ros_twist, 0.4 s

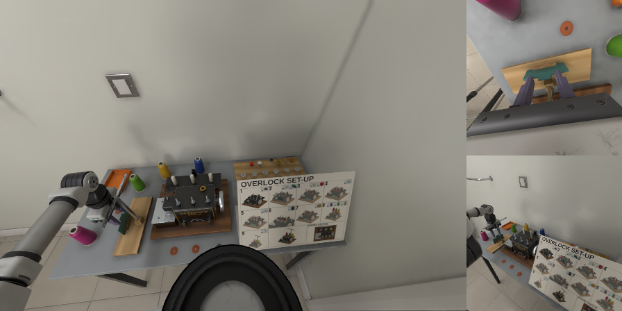R 525 442 92, 0 1 -100, 100 8 0, 42. Base. Camera 250 -1 715, 69 -1 -72, -1 -100 0

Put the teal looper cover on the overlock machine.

twist: {linear: {x: 0.000, y: -0.001, z: 0.000}, angular: {x: -0.01, y: 0.00, z: 0.00}}
gripper: {position: 0.000}
cmd_vel: {linear: {x: 0.000, y: 0.000}, angular: {z: 0.000}}
